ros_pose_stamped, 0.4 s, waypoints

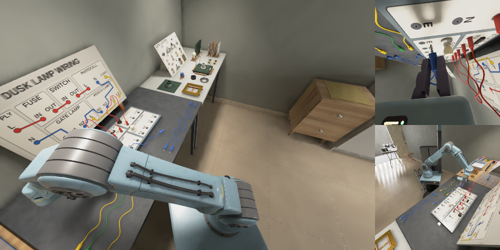R 349 488 100, 57 -29 -77, 44 90 -1, 11. Base. Camera 15 165 677, 63 -17 -76, -26 -97 0
pose: {position: {x: 0.3491, y: 0.4875, z: 0.0999}, orientation: {x: 0.212, y: 0.916, z: -0.080, w: 0.331}}
gripper: {position: 0.0114}
base: {forward: 0.0000, left: 0.0000, turn_left: 0.000}

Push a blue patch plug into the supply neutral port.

pose: {position: {x: 0.3657, y: 0.5289, z: 0.0833}, orientation: {x: 0.190, y: 0.877, z: -0.093, w: 0.432}}
gripper: {position: 0.0000}
base: {forward: -0.0002, left: -0.0001, turn_left: 0.000}
